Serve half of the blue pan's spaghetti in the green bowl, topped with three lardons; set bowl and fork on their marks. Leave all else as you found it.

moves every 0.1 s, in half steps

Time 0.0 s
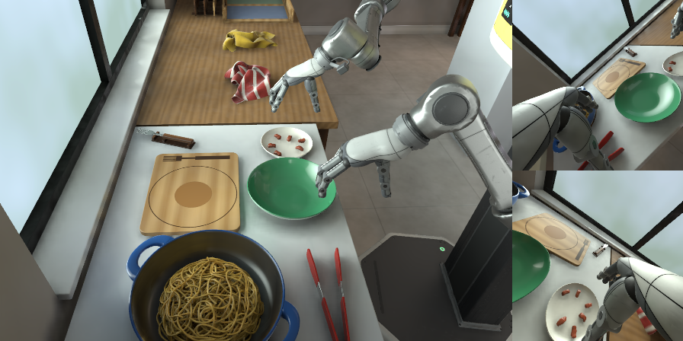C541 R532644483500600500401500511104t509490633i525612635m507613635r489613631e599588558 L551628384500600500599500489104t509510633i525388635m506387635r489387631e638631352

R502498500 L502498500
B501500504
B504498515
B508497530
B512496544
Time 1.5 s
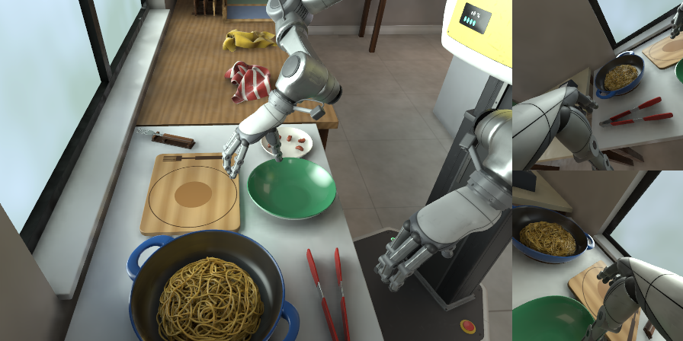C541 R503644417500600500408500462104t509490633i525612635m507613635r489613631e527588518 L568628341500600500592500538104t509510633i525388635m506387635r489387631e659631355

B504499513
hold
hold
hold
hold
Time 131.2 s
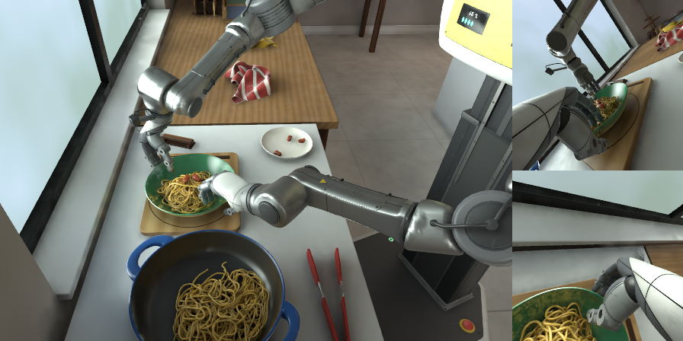C541 R443664441532591472432542560033t514525634i525575635m507575635r489576631e513579492 L483665408468591528568542440033t515474634i525425635m507425635r488423631e590606339

R504496500
R504494500 L504494500
R499484504 L508484495
R493472508e492482499 L513470490
R489456513e486474503 L518456486
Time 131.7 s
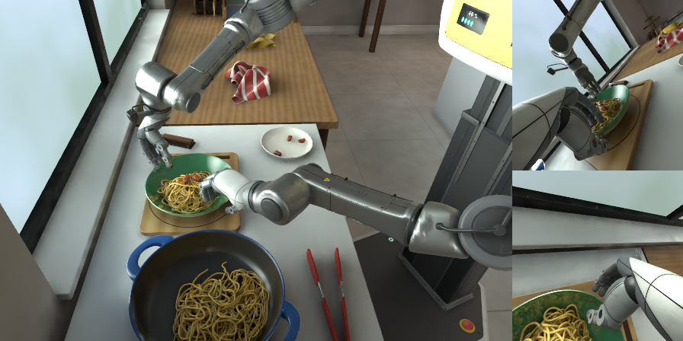C541 R442661442531591472432542560033t514526634i525575635m506576635r489577631e512577494 L484661406468591528568542440034t514474634i525424635m507425635r488423631e591606337

R487446516500496500500 L524444483
R489444524499482504500 L537436476
R495450530497466507500 L553434467
R502466535495450513500 L569436460
R508480535494440515500 L580440454
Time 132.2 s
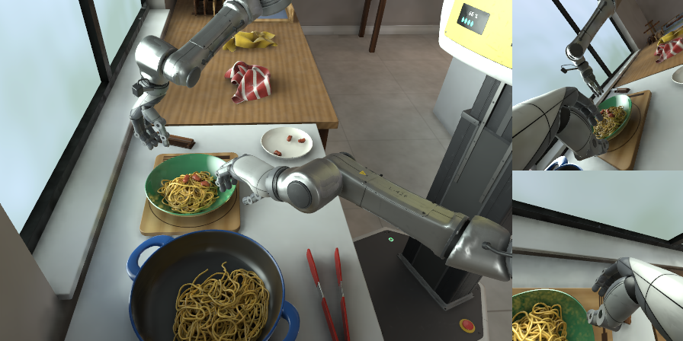C541 R439650449532592479416538538033t514526634i525575635m506576635r489577631e511570505 L496645399468591528568542440034t514474634i525424635m507425635r488423631e602606325

R512490535494436515500 L585444451
R514492535494436515500e515484561 L584448453
R515494534494436517500e514484557 L579452457
R515494534494436517500e518482554 L569456460
R514494535494434517500 L552466471
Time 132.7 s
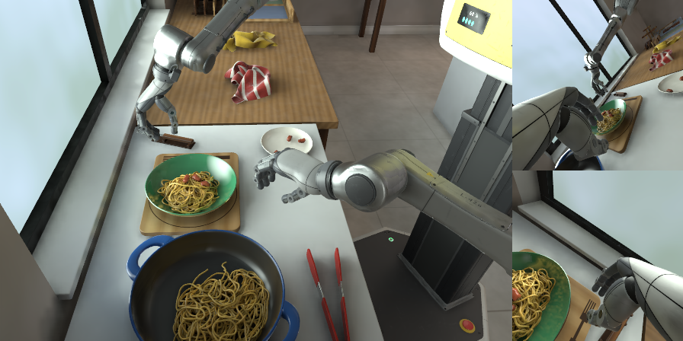C541 R442649459527596493405525482033t514526634i525575635m506576635r489577631e516566523 L516632387468591528568542440034t514474634i525424635m507425635r488423631e619602309

R514492535494434515500 L536478480
R514494535494436515500 L519490490
R513496537494436515500
R514504542494436515500
R517512545494436515500
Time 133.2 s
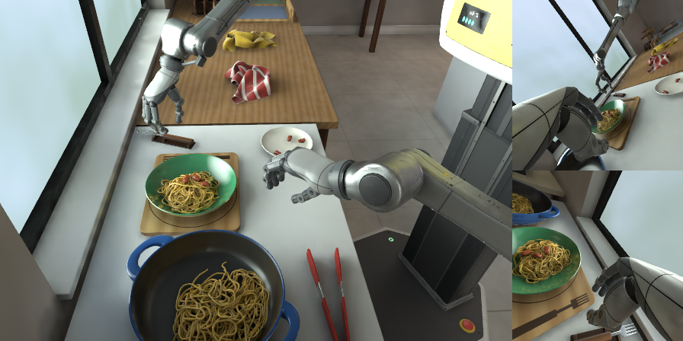C541 R445649469515599501428511431033t514526634i525575635m506576635r489577631e520561533 L519631386468591528568542440034t514474634i525424635m507425635r488423631e623599306

R519522550494436515500
R520530553494436515500
R519532550494440515500
R517530545496446511500
R512522535497460507500
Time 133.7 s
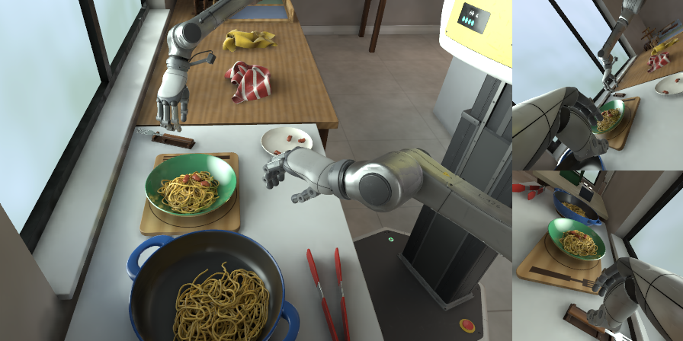C541 R448657482502600500472501404033t514526634i525575635m506576635r489577631e524566536 L519631386468591528568542440034t514474634i525424635m507425635r488423631e623599306

R511514521498474506500
R507504509499486504500
R505500504
hold
R503498499
